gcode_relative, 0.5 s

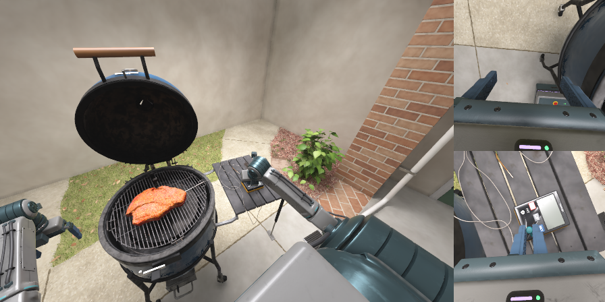R 511 -459 69, 40 -23 -89, -49 -87 0, 10. L 713 335 19, 0 0 -100, 0 -100 0, 110. Camera 127 -50 656, 67 -46 -58, -56 -83 0

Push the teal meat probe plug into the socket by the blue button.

T1 G91 G1 X2.3 Y0.0 Z-3.3 A2.3 B3.4 C0.1 S0.0
T2 G91 G1 X0.0 Y0.1 Z0.0
